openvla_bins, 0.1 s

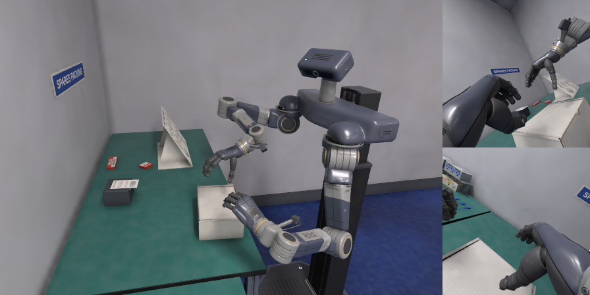R -10 115 1150, -36 93 6, -83 -29 -48, 90, tips 15 -6 124, 21 99 125, 4 99 126, -12 100 121, -28 99 105. L 50 202 1007, -44 15 88, 41 91 6, 31, tips 15 -24 125, 21 -70 125, 4 -69 125, -13 -70 121, -28 -72 109. Base. Camera 1552, 1 -93 -38

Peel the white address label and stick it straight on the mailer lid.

131 120 139 141 119 113 239 128 128 128 128 128 128 128 128 128 128 128 128 128 128 128 134 127 126 115 133 126 66 128 123 128 128 130 129 128 132 128 128 131 128 128 132 128 128 128 128
